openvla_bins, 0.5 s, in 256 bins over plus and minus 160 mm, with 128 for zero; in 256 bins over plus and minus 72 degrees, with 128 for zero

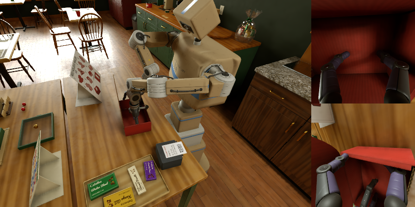R -184 -19 1153, -59 64 49, 80 38 47, 69, tips 0 -44 146, 0 42 146. L -132 126 1074, -3 75 67, 29 64 -71, 66, tips 0 41 146, 0 -41 146. Base. Camera 825, 2 -75 -66

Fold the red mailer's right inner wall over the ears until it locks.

128 128 128 128 126 131 108 128 130 128 128 127 128 128 128 128 128 128 128 150 128 129 128 128 128 128 128 128 128
